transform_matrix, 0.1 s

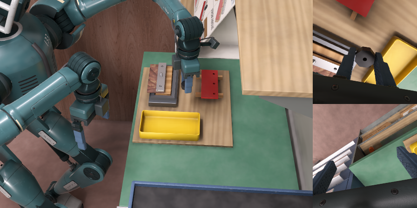R 392 -141 162, 0 0 -100, 0 100 0, 110. L 526 182 102, -1 0 -100, 58 -82 -1, 33. Base. Camera 895 -820 1049, -31 65 -69, 91 41 -2
right matrix: -1.000 0.000 0.001 0.392 0.000 1.000 0.000 -0.141 -0.001 0.000 -1.000 0.162; gripper: 0.110
left matrix: 0.818 0.575 -0.009 0.526 0.575 -0.818 0.000 0.182 -0.007 -0.005 -1.000 0.102; gripper: 0.033
base: 0.000 0.000 0.000

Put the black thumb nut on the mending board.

right matrix: -1.000 0.000 0.000 0.392 0.000 1.000 0.001 -0.141 0.000 0.001 -1.000 0.162
left matrix: 0.906 0.423 -0.002 0.539 0.423 -0.906 -0.006 0.176 -0.004 0.004 -1.000 0.070; gripper: 0.000
